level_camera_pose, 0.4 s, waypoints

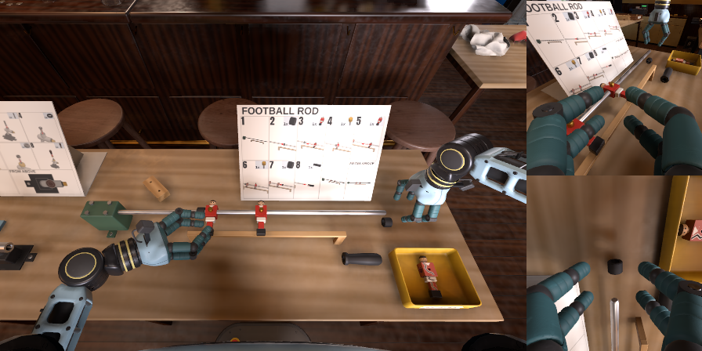R 391 582 310, -1 100 0, -1 0 -100, 50, tips 19 -33 131, 19 33 131, -19 33 131, -19 -32 131. L -140 518 224, 83 27 49, 51 0 -86, 22, tips 19 19 131, 19 -19 131, -19 -19 131, -19 19 131. Base. Head 0 54. Camera 691, 0 81 58, 100 0 0
R598646327499600500499500400050t500500500i500500500m500500500r500500500 L465629306583527549551500414022t500500500i500500500m500500500r500500500 B500500500 E500500

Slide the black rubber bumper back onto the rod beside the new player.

R598646327500600501499501400049i500500499 L464629305582527550551500414022m500501501 E500499
